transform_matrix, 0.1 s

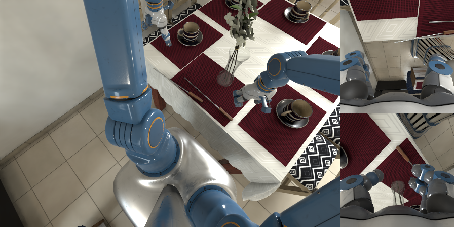R 434 24 196, 0 0 -100, -70 71 0, 48, tips 0 -36 110, 15 34 111, -15 34 111. L 380 509 241, 0 0 -100, 0 -100 0, 115, tips 0 72 116, 15 -71 117, -15 -71 117. Camera 19 41 755, 25 26 -93, 73 -68 0
right matrix: -0.710 -0.704 0.001 0.434 -0.704 0.710 0.000 0.024 0.000 -0.001 -1.000 0.196; gripper: 0.048; thumb: 0.000 -0.036 0.110; index: 0.015 0.034 0.111; middle: -0.015 0.034 0.111
left matrix: 1.000 0.000 -0.003 0.380 0.000 -1.000 -0.004 0.509 -0.003 0.004 -1.000 0.241; gripper: 0.115; thumb: 0.000 0.072 0.116; index: 0.015 -0.071 0.117; middle: -0.015 -0.071 0.117

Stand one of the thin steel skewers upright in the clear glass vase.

right matrix: -0.598 -0.802 0.000 0.431 -0.802 0.598 0.000 0.034 0.000 0.000 -1.000 0.178; gripper: 0.042; thumb: 0.000 -0.034 0.108; index: 0.015 0.031 0.109; middle: -0.015 0.031 0.109
left matrix: 1.000 0.000 0.000 0.380 0.000 -1.000 0.000 0.509 0.000 0.000 -1.000 0.241
